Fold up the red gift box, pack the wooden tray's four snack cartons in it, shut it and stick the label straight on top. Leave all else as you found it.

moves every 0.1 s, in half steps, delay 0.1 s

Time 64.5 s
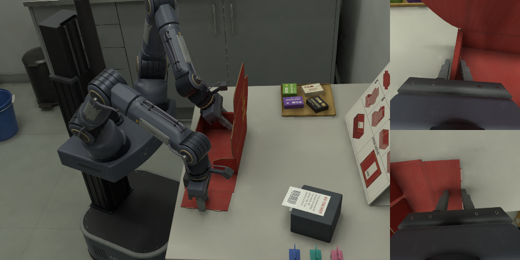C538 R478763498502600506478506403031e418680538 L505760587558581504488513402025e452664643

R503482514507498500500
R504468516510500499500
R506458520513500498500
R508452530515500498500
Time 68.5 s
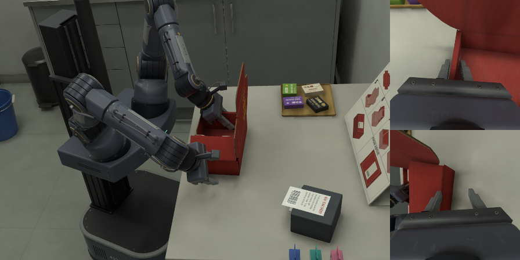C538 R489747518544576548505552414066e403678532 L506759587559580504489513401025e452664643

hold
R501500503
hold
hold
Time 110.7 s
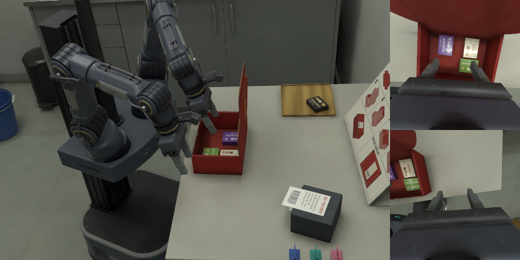C538 R470727502525597495481500402060e392664551 L492738565536593495488500401078e451666639

L526498620500492500500
L525498618500490500500
L524498619502490501500
L525498618502492501500
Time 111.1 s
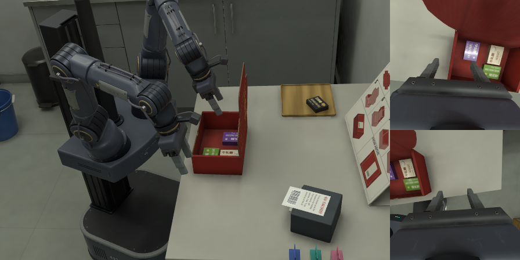C538 R470727502525597495481500402060e392664551 L497738589536593497494499400078e451660659

L525498618500492500500
L527498610500492500500
L534498595500492500500
L545498576502492501500
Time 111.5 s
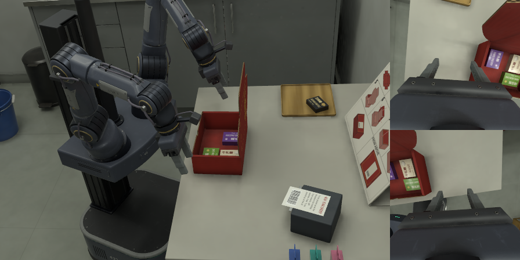C538 R470727503525597495481500402060e392664551 L502738612536593499499499400078e450659678

L557498548502490501500
L571498529500490500500
L591500515501488498500
L605498505501486498500
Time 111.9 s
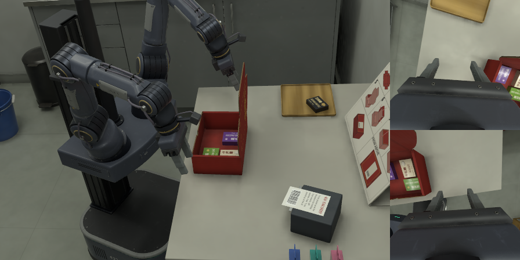C538 R470727502525597495481500402060e392664551 L515738621535594501506499400078e451659682

L616498493501484498500
L618500487500484500500
L617500484500484500500
L615502480498486499503
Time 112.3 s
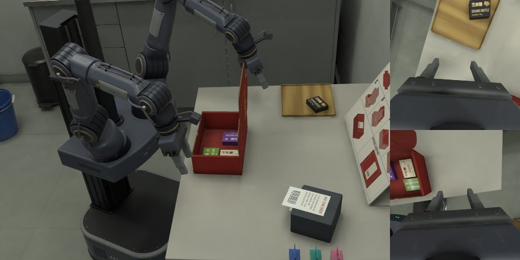C538 R470727502525597495481500402060e392664551 L539738619535594506517500401078e460662668

L612502476499486497500
L613504475499486497505
L614508473499488497500
L610514475498488499500
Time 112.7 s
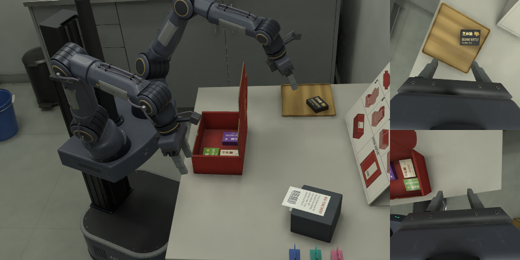C538 R470727502525597495481500402060e392664551 L563738615534593510527500404083e475672653

L598526480500490500500
L585536483
L566542488499498497500
L550540495
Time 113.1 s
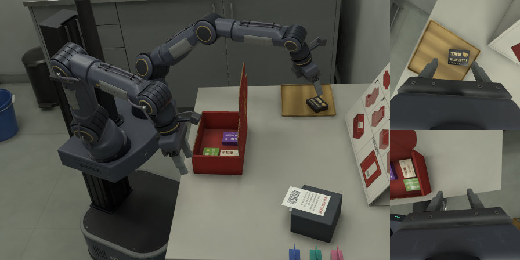C538 R470727502525597495481500402060e392664551 L582745610533594512532501405083e492691642

L527526498
L510508499
hold
hold
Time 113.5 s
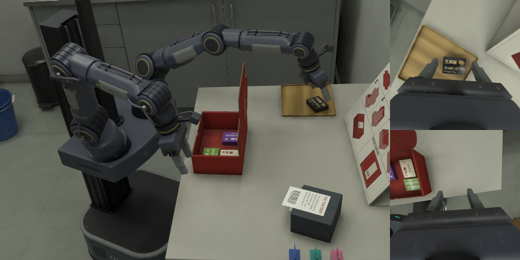C538 R470727503525597495481500402060e392664551 L587749610534593512533500405083e498701639

L498514503
L500530504
L500536504
L500532504
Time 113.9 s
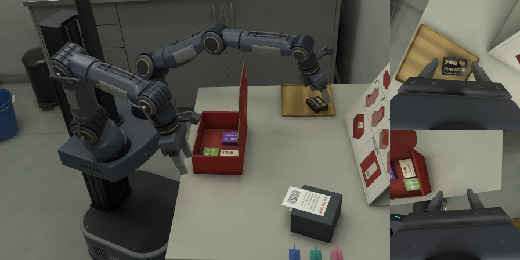C538 R470727503525597495481500402060e392664551 L588753610534593511533500405083e498701639

L498528503
L498526503
L497514501
L497506501
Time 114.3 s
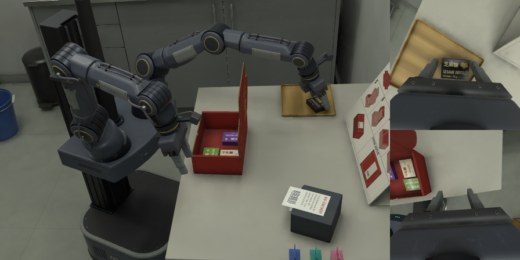C538 R470727503525597495481500402060e392664551 L588759610534593512533500405083e498701640

hold
L499498502500500500497
hold
hold
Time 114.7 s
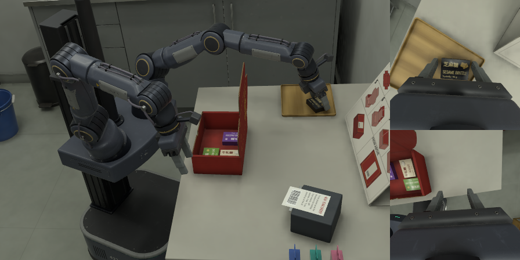C538 R470727503525597495481500402060e392664551 L588760610534593512533500405083e498701639

hold
L497498501500500500497
hold
L497498501500500500497
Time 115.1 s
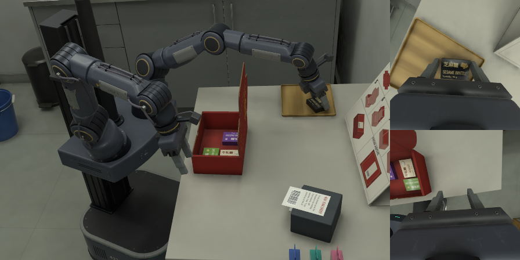C538 R470727503525597495481500402060e392664551 L588760610534593512533500405077e498701639

hold
L499498502500500500497
hold
L498500503500500500497
